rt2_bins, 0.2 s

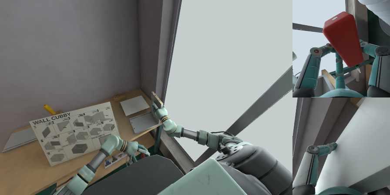R 561 -334 971, 100 -7 2, 7 100 -6, 9, tips 0 -19 145, -1 6 144, -10 7 143. L 305 -147 818, -46 -72 -51, -44 69 -57, 29, tips 0 47 145, 14 -4 141, 5 -4 142. Base. Head -26 41. Camera 99 -38 1506, 68 -33 -66, -44 -90 0

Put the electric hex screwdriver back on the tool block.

0 128 128 129 128 128 128 241 128 109 138 147 143 146 107 141 143 128 128 128 128 128 128 191 128 128 128 128 128 128 128 128 128 128 128 128 128 128
